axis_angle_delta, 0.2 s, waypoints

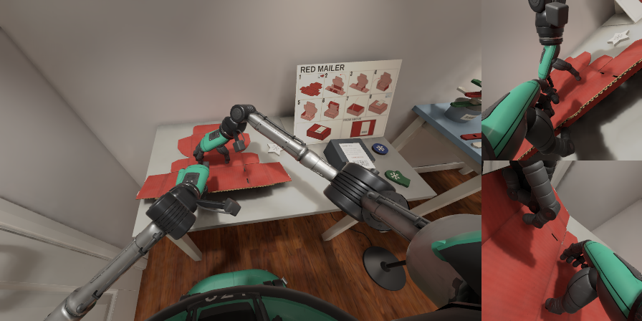R 517 24 39, 0 -1 -100, 7 100 -1, 77, tips 15 2 124, 21 92 125, 3 95 125, -13 92 121, -27 91 108. L 392 49 81, 24 -4 -97, -96 14 -24, 29, tips 16 -16 107, 16 -77 108, 6 -44 74, -10 -40 66, -21 -39 60. Base. Head -8 46. Camera 122 -10 535, 61 -10 -78, -14 -99 1

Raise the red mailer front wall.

right position: -3.6 -3.3 1.1; rotation: 0.06 0.99 0.16 0.5; gripper: 7.6; thumb: 0.0 0.0 0.0; index: 0.0 0.0 0.0; middle: 0.1 -0.2 0.0; ring: 0.0 0.0 0.0; little: -0.1 0.3 -0.1
left position: -0.7 0.0 -1.3; rotation: -0.14 -0.99 0.00 2.0; thumb: 0.0 0.0 0.0; index: 0.0 -0.1 -0.1; middle: 0.0 0.0 0.0; ring: 0.0 0.1 0.0; little: 0.0 -0.1 0.0
base: 0.0 0.0 0.0
